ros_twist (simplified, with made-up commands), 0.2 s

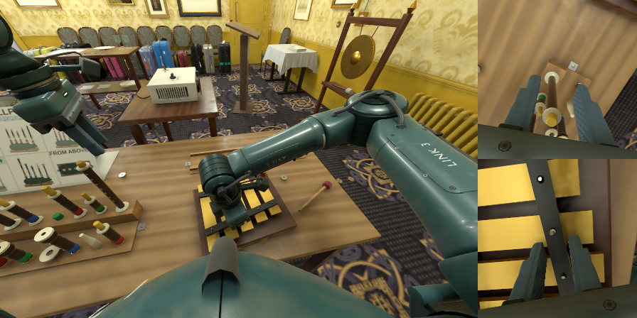R 327 -19 75, 8 -19 -98, -93 -36 -1, 25. L 416 286 284, 6 -15 -99, -94 -35 0, 36. Base. Camera 112 -6 503, 73 -6 -69, -8 -100 0

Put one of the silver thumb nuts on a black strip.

right_twist: {linear: {x: 0.000, y: 0.000, z: 0.004}, angular: {x: 0.00, y: 0.00, z: 0.00}}
right_gripper: {position: 0.032}
left_twist: {linear: {x: 0.137, y: 0.135, z: 0.001}, angular: {x: 0.10, y: 0.06, z: 0.69}}
left_gripper: {position: 0.036}
cmd_vel: {linear: {x: 0.000, y: 0.000}, angular: {z: 0.00}}
